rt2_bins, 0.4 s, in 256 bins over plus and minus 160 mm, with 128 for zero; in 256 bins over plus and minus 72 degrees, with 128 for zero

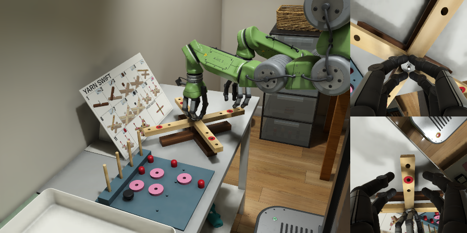R 359 -74 120, 15 13 -98, -65 76 1, 52, tips 18 -34 146, 18 34 147, -18 34 147, -18 -34 146. L 488 38 95, 0 0 -100, -36 -93 0, 0, tips 19 6 146, 18 -9 146, -18 -8 146, -18 9 146. Base. Camera 143 1050 703, 34 -80 -49, -93 -36 -5

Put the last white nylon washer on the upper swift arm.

0 134 131 100 127 127 128 149 128 128 128 128 128 128 128 128 128 128 128 128 128 128 129 128 128 128 191 128 149 131 128 107 132 128 107 132 128 150 132 128 128 128
